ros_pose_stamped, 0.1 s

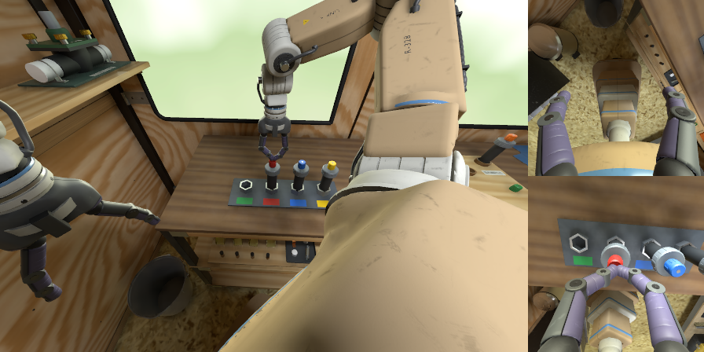R 333 -443 174, 0 -1 -100, -79 -61 1, 0, tips 0 -4 145, 0 6 145. L 347 -1 253, 0 0 -100, 0 -100 0, 126, tips 0 75 146, 0 -74 147. Base. Head -52 45. Camera 76 -66 542, 43 -56 -71, -79 -62 0
right_pose: {position: {x: 0.3326, y: -0.4433, z: 0.1737}, orientation: {x: 0.897, y: -0.443, z: 0.002, w: 0.004}}
right_gripper: {position: 0.0000}
right_thumb: {thumb_x: 0.0000, thumb_y: -0.0039, thumb_z: 0.1448}
right_index: {index_x: 0.0000, index_y: 0.0059, index_z: 0.1455}
left_pose: {position: {x: 0.3469, y: -0.0010, z: 0.2527}, orientation: {x: -1.000, y: 0.000, z: 0.001, w: 0.001}}
left_gripper: {position: 0.1261}
left_thumb: {thumb_x: 0.0000, thumb_y: 0.0746, thumb_z: 0.1460}
left_index: {index_x: 0.0000, index_y: -0.0740, index_z: 0.1466}
base: {forward: 0.0000, left: 0.0000, turn_left: 0.000}
head: {pan: -0.907, tilt: 0.786}

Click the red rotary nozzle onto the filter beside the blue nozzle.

right_pose: {position: {x: 0.3321, y: -0.4438, z: 0.1622}, orientation: {x: 0.897, y: -0.442, z: 0.001, w: 0.004}}
right_thumb: {thumb_x: 0.0000, thumb_y: 0.0204, thumb_z: 0.1297}
right_index: {index_x: 0.0000, index_y: -0.0293, index_z: 0.1213}
left_pose: {position: {x: 0.3473, y: -0.0015, z: 0.2527}, orientation: {x: -1.000, y: 0.000, z: 0.001, w: 0.001}}
